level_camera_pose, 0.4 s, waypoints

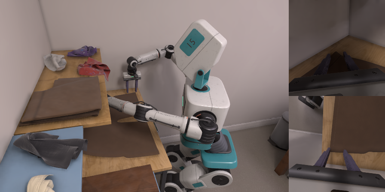R -79 773 1240, -3 99 13, -97 1 -24, 55. L -425 771 1018, -82 47 33, 37 0 93, 55. Base. Camera 1575, 1 55 83, 100 -3 0
R480693560497599513403501476055 L394693504418547533537500593055 B500500500

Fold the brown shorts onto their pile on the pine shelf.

R479699560 L393699504
